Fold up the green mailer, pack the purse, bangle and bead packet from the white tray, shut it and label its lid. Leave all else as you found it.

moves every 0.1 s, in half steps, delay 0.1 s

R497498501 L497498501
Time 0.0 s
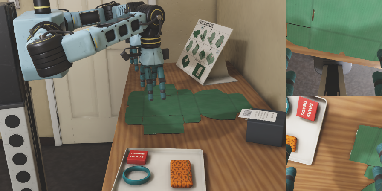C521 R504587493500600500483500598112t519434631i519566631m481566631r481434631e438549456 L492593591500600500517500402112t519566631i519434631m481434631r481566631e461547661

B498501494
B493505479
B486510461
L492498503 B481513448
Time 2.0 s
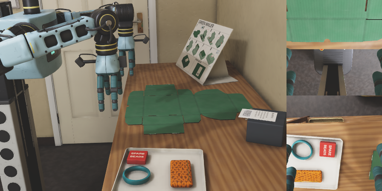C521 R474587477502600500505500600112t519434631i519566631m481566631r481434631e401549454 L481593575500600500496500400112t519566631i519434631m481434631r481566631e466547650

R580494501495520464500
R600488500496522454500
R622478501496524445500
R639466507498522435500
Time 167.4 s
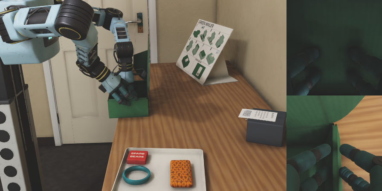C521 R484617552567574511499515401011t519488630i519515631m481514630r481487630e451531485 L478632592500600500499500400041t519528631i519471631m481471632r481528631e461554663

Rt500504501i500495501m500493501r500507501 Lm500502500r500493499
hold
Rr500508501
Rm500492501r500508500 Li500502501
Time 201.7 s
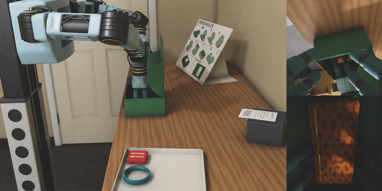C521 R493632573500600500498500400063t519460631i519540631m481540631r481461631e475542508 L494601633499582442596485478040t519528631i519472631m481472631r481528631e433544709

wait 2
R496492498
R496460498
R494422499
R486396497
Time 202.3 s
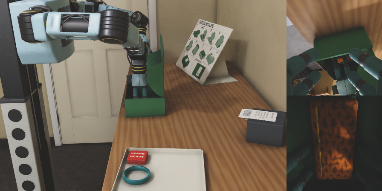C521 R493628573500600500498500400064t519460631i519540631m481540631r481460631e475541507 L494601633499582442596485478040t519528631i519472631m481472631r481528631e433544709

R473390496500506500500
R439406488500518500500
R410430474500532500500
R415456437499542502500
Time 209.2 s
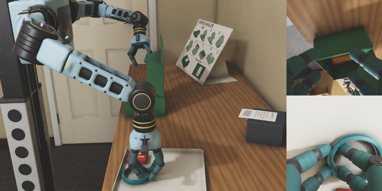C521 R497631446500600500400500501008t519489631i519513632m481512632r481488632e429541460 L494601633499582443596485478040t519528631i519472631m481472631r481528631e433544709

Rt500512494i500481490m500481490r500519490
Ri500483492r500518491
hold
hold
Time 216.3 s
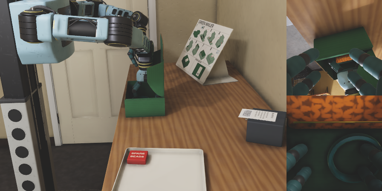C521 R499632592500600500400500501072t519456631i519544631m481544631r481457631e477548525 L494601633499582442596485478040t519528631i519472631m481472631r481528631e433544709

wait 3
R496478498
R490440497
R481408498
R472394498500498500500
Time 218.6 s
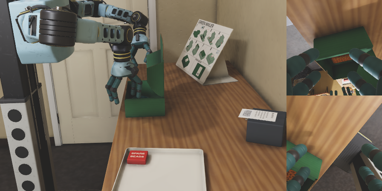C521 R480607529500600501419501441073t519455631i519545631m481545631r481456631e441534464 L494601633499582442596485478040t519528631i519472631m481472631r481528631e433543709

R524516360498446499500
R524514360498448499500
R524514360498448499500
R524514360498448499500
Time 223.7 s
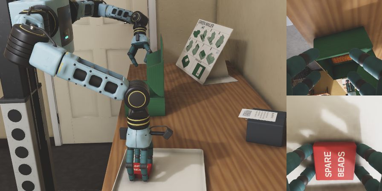C521 R493632452500600500481500402055t519465631i519536631m481537631r481464631e424543458 L494601633499582443596485478040t519528631i519472631m481472631r481528631e433543709

Rt499500500i500499500m500495500r500505500
Rt500502500i500496500r500504500
Rt500508499i500488498m500489498r500511498
Rt500513497i500480496m500481496r500518496
Rt500514497i500478495m500479495r500521495
Rm500480496
hold
Rr500519496
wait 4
R499496502
R499490502
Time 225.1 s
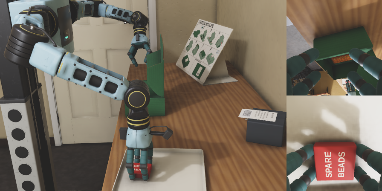C521 R493632452500600500481500402050t519468631i519534631m481534631r481468631e424543458 L494601633499582443596485478040t519528631i519472631m481472631r481528631e433543709

R499472502
R497446501
R493428519
R486424551500498500500
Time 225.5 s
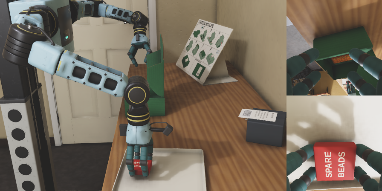C521 R493628452500600500481500402050t519468631i519534631m481534631r481468631e422542458 L494601633499582443596485478040t519528631i519472631m481472631r481528631e433543709

R480438586500496500500
R474456617
R471470633501496503500
R469478641501496503500
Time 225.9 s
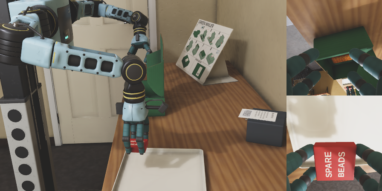C521 R491617461501600499482500402050t519468631i519534631m481534631r481468631e416541457 L494601633499582443596485478040t519528631i519472631m481472631r481528631e433543709

R469480641502494501500
R468480643
R468480643502496501500e542492505
R468480643502496501500e557488510 Le504496500
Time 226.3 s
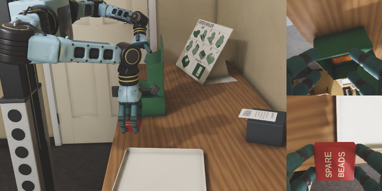C521 R486612488501600499485499401050t519468631i519534631m481534631r481468631e418541457 L494601633499582443596485478040t519528631i519472631m481472631r481528631e433543709

R468480643502494501500e571486519
R467480642e583484527
R467480642504496502500
R467482642504496502500
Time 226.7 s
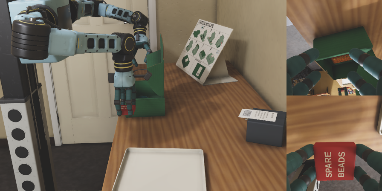C521 R481609513501600499488499401050t519468631i519534631m481534631r481468631e429539460 L494601633499582443596485478040t519528631i519472631m481472631r481528631e433543709

R473484643502494501500
R481490644502492501500
R489496646502492501500e623486600
R493500648504492502500
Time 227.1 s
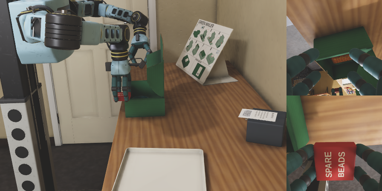C521 R477606538501600499491499400050t519468631i519534631m481534631r481468631e449536469 L494601633499582443596485478040t519528631i519472631m481472631r481528631e433543709

R500502642502492501500
R513504633502492501500
R536512609502492501500
R566520574
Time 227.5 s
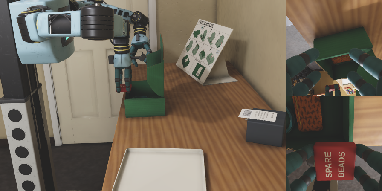C521 R478606563500600498495498400050t519468631i519534631m481534631r481468631e468535490 L494601633499582443596485478040t519528631i519472631m481472631r481528631e433543709

R576536541503496499500
R568556520
R542576509503498499500
R520584505
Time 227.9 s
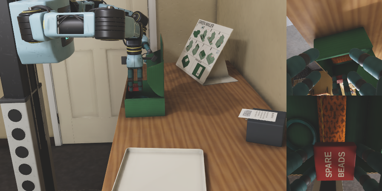C521 R490612573499600499498499400050t519468631i519534631m481534631r481468631e473539501 L494601633499582443596485478040t519528631i519472631m481472631r481528631e433543709

R506578501
R500562500
R497540496
R496520498
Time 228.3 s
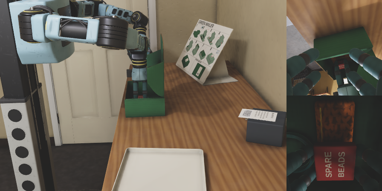C521 R493625574499600499499499400050t519468631i519534631m481534631r481468631e474546504 L494601633499582442596485478040t519528631i519472631m481472631r481528631e433543709

hold
R498500499501500498500
hold
hold
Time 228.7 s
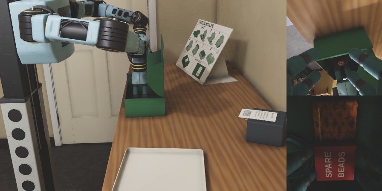C521 R493628574500600499499499400050t519468631i519534631m481534631r481468631e474547504 L494601633499582442596485478040t519528631i519472631m481472631r481528631e433543709

Rt500506499i500489498m500490498r500510498 L546502498491490509500t500512500i500488500m500488500r500512500
Rt501500500i500499500m500499500r500499500 L591506495482478518500t500524500i500476500m500476500r500524500
Rt500498500i500502500m500502500r500498500 L626512492475472524500t500533500i500466500m500466500r500534500
R499494497t500496500i500504500m500504500r500496500 L632514484476472522500t500526500i500471500m500471500r500529500
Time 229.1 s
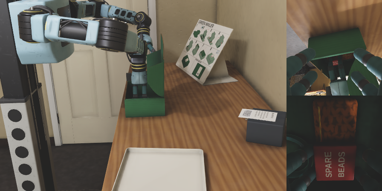C521 R492628574500600500499500400051t519467631i519535631m481535631r481467631e474547504 L500602633498579439598489483060t519539632i519463632m481463632r481537631e438545707

R495462497 L626516466481478515500t499516499i500482499m500482499r500518499
R488424497e499460488 L617516443487486509500
R486394497501508498500t500498500r500498500e497444483 L607518425489492504500
R485384499504520497500e493440477 L600522413491496500500
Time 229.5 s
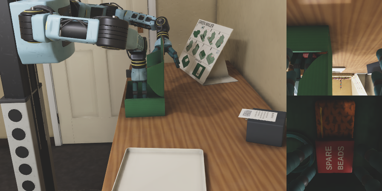C521 R492622574500600500499500400058t519464631i519538631m481538631r481464631e474544503 L523605628498570429600500497112t518566631i519435631m481435631r481565631e455550696

R486384497504536495500 L579534403
R487386498507550495500 L554546393496498498500
R488388497507560495500 L524556387
R489390499508564493500 L501560385
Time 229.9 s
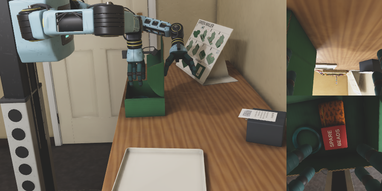C521 R490602574503600502481503402060t519462631i519538631m481538631r481463631e472534499 L538610611497567426600501498112t518566631i519434631m481435631r481566631e469555678

R489392499508564493500 L488554387
R491394500508562493500 L485546390
R498398499508562493500e484448497 L488536392
R507404499508562493500 L491528400
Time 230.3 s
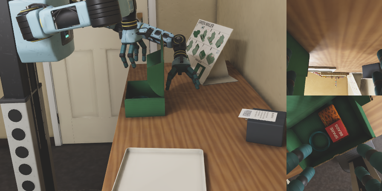C521 R489583574510599505445509417060t519462631i519538631m481538631r481463631e470525496 L538620592498567426600501498112t518566631i519434631m481435631r481566631e473561665

R515410501508564493500 L493516432
R520414501508562493500 L494506466
R523418502508562493500
R530422503508562493500
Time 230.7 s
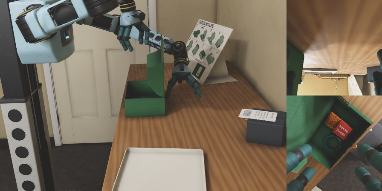C521 R491566573516599505418516445060t519462631i519538631m481538631r481463631e467517496 L537624578498567426600501498112t518566631i519434631m481435631r481566631e475564657

R549436508508562493500 L497498501
R575454514506560492500
R603478521506554492500
R613496524506546492500
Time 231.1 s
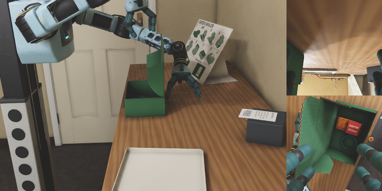C521 R498555574521598503405521475060t519462631i519538631m481538631r481463631e467511501 L537624578499567426600500498112t518566631i519434631m481435631r481566631e475564657

R582504518505530494500
R540504509
hold
hold
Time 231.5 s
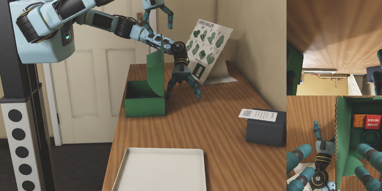C521 R516554578524597500403524501060t519462631i519538631m481538631r481463631e470511509 L537624578499567426600500498112t518566631i519434631m481435631r481566631e475564657

hold
hold
hold
R498510499t500512500i500488500m500488500r500512500 L493498501
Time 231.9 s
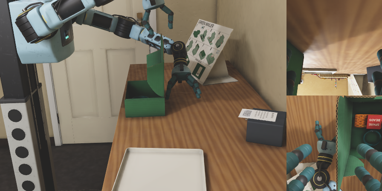C521 R516554578526597500403526501060t519462631i519538631m481538631r481463631e470511509 L537624578499567426600500498112t518566631i519434631m481435631r481566631e475564657

R498518499 L488498501
R498524499t500512500i500488500m500488500r500512500 L486498502
R497526501t500504500i500492500m500492500r500507500 L487498500
R498528499t500508498i500488497m500487497r500512497 L489498499
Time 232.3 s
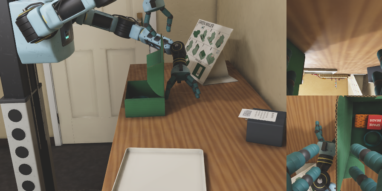C521 R516557578526597500403526501038t519474631i519528631m481528631r481473631e470512508 L536624578499567426600500499112t518566631i519434631m481435631r481566631e475563658

R498528499t500504500i500496500m500496500r500504500
R498526499t500503501i500497501m500497501r500503501
R496526500t500509497i500484495m500484495r500515495
R496526498t500501501i500499501m500500501r500500501
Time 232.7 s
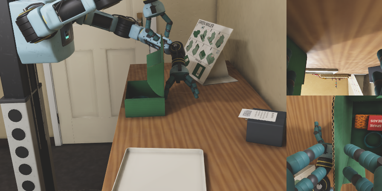C521 R516562578526597500403526501025t519479631i519521630m481521631r481480630e471514508 L535624578499567426600500498112t518566631i519434631m481435631r481566631e474563660

R498526499e503504504
R498526499t500496502m500507502
R497524501i500504501r500496501
hold
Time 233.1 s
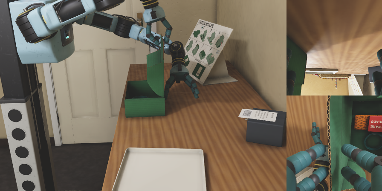C521 R516567578526597500403526501021t519481631i519518631m481519631r481482631e471515507 L535624578499567426600500498112t518566631i519434631m481435631r481566631e475563660

Rm500501500
hold
R496500498
hold
Rt500505500i500495500m500495500r500505500
hold
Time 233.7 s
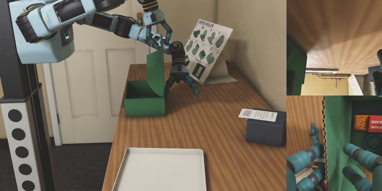C521 R516569578526597500403526501024t519480631i519520631m481520631r481480631e471516507 L535624578499567426600500498112t518566631i519434631m481435631r481566631e475563660

Rt500505500i500495500m500495500r500505500
Rt500505500i500495500m500495500r500505500
Rt500505500i500495500m500495500r500505500
Rt500505500i500495500m500495500r500505500
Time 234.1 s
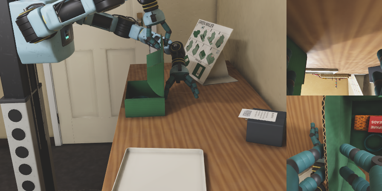C521 R516569578526597500403526501012t519486631i519515631m481515631r481485631e471516507 L535624578499567426600500498112t518566631i519434631m481435631r481566631e475563660

Rt500505500i500495500m500495500r500505500
Rt500505500i500495500m500495500r500505500
Rt500505500i500495500m500495500r500505500
Rt500502499i500498499m500498499r500502499
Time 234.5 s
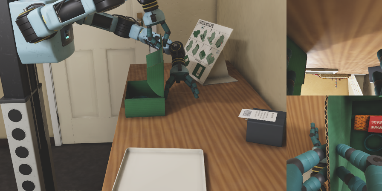C521 R516569578526597500403526501001t519492632i519509631m481509631r481491631e471516507 L535624578499567426600500498112t518566631i519434631m481435631r481566631e475563660

Rt500513493i500481490m500482490r500518490
Rt500523485i500466476m500467477r500533477
Rt500529479i500459464m500459465r500540466
R497498501498500499500m500461467
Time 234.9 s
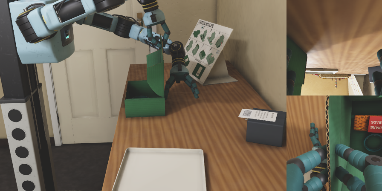C521 R516569578525597500403525501000t519494631i519507631m481507630r481494630e471516507 L535624578499567426600500498112t518566631i519434631m481435631r481566631e475563660

Ri500460466
hold
R496498498499500497500
R487498498501500485500
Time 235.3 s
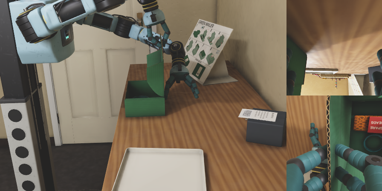C521 R516569578525597499403525501000t519494630i519507630m481506630r481494630e471516508 L535624578499567426600500498112t518566631i519435631m481435631r481566631e475563660

R476500499501500467500 Li500499499
R467500499500500455500
R465500499499500451500
R470500501501500452500
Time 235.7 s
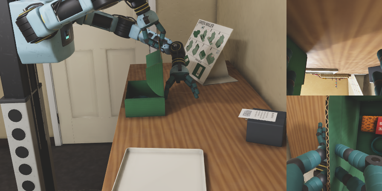C521 R512569578543590499410543501000t519494630i519507630m481506630r481494630e469514505 L535624578499567426600500498112t518566631i519435631m481435631r481566631e475563660

R479502501499500451500 Li500498500
R486504502499500453500
R488504501499500451500
R489504499499500451500i500461467m500463469r500540465 Li500497499
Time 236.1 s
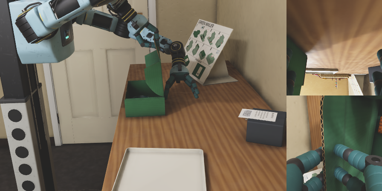C521 R510569578565576499424565501000t519494630i519506630m481506629r481493631e468511504 L535624578499567426600500498112t518566631i519435631m481435631r481566631e475563659

R485506499499500451500
R480510499500500453500i500462468m500463470
R476514499500500458500e511500545
R479510501501500471500e508502537
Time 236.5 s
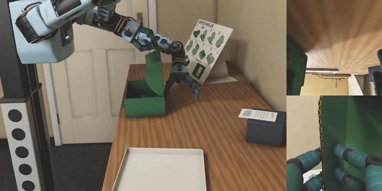C521 R508570578585552499448585501000t519493631i519506630m481506629r481493631e469511508 L535624578499567426600500498112t518566631i519435632m481435631r481566631e475563659

Li500496498
hold
R498500499 Li500496498
hold
R498502499499500497500t500527482i500465473m500466474r500538468 Li500495498
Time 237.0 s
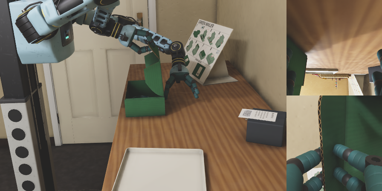C521 R506571578589545499455589501000t519493631i519506630m481506629r481493631e470511512 L535624578499567426600500498112t518566631i519435631m481435631r481566631e475564659

R494508499499500493500t500522487i500471481m500472482r500532476
R487518500500500491500t500519489i500476485m500477486r500528481
R485524499499500488500t500516492i500479489m500481490r500525485
R487530500499500488500t500515492i500483491m500484492r500522486
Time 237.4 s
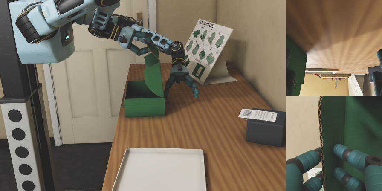C521 R505573578590543499457590500000t519493631i519506630m481506629r481492631e471512514 L535624578499567426600500498112t518566631i519434631m481435631r481566631e475564659

R492536498t500514493i500485493m500486494r500521488
R498538499500500496500t500513494i500486493m500488494r500519489
R503538499t500511495i500486493r500517491
R505534498i500486493m500487494r500516492 Li500495498
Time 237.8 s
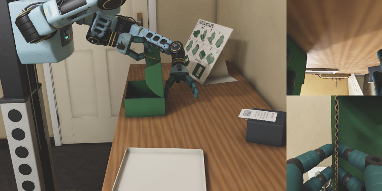C521 R503578578593537499463593500000t519493630i519507631m481507630r481493630e473515518 L535624578499567426600500498112t518566631i519435631m481435631r481566631e475564659

R504524500t500510496r500515493 Li500495498
R503514499r500514493
Rt500509497
hold
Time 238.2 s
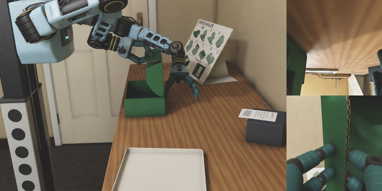C521 R504581578593536499464593500000t519494630i519508631m481508631r481494630e474517520 L535624578499567426600500498112t518566631i519434631m481435631r481566631e475564659

Ri500485493r500513494 Li500494498
R498506499t500506498i500489495m500489495r500510496
R494512499501500507500t500502499i500496498m500496498r500503498
R487518498501500512500t500499500i500501500m500501500r500499500 Li500494497
R487522500500500518500t500497500i500503500m500503500r500497500
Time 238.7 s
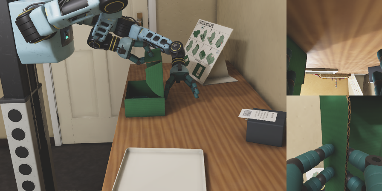C521 R504582578593537499463593500000t519493630i519509632m481509631r481492630e474517520 L535624578499567426600500498112t518566631i519434632m481435631r481566631e475564659

R487522498500500522500t500496500i500505500m500505500r500496500e499500484
R487520498499500529500t500485500i500517499m500517499r500485500
R485514499499500533500t500471498i500531497m500531497r500470498 Li500494497
R485510499500500538500t500465497i500529498m500529498r500464497
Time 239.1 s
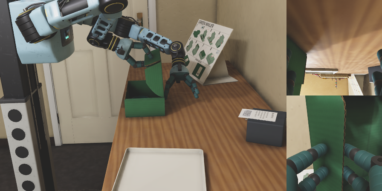C521 R501585578587549499451587500025t519479631i519520632m481520632r481479631e474518518 L535624578499567426600500498112t518566631i519434631m481435631r481566631e475564659

R487502500501500538500t499471496i500518499m500517499r500469496
R487494498500500540500t499482496i500506500m500506500r500480496
R487484498500500540500t499492498m500501501r500490498
R487472500500500538500t500510503i500490500m500490500r500513503 Li500496498
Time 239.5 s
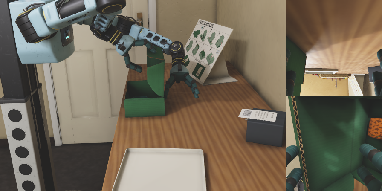C521 R499586578573568499432573501082t518444627i519542631m481542630r481444627e472517511 L535624578499567426600500498112t518566631i519432630m481435631r481566631e475564659

R488462501500500536500t501517504i500489500m500489500r500521504
R497452501500500527500t501516504e484478472 Li500498499
R506446501501500521500t500511501i500493499m500493499r500514501
R515444501501500512500t500508500i500498500m500498500r500511500 Li500501501
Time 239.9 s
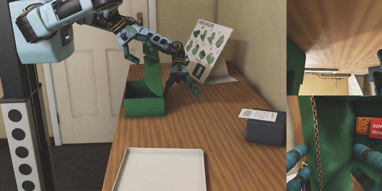C521 R497579578558581499419558501057t519459631i519532631m481532631r481460631e470515505 L535624578499567426600500498112t518566631i519431629m481435631r481566631e475564659

R520444501500500509500t500498500i500510500m500510500r500497500
R522444500501500507500i500511501m500511501 Li500502501
R525444499501500507500 Li500503501
R525444499499500506500i500504500
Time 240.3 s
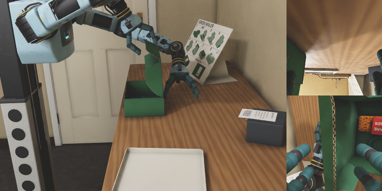C521 R501569578553585499415553501063t519460631i519539631m481539631r481461631e468512503 L535624578499567426600500498112t518566631i519432630m481435631r481566631e475563659

R525446499499500506500
R531466500499500511500
R538486500500500518500
R545502500500500522500
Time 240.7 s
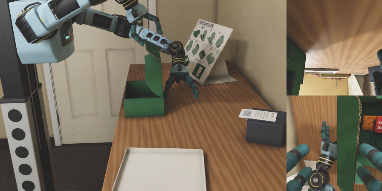C521 R506562578547588499412547501066t519459631i519541631m481541631r481459631e467510503 L535624578499567426600500498112t518566631i519434631m481435631r481566631e475563659

R547506500500500522500
R547506500500500522500
R542506500500500522500
R527504500
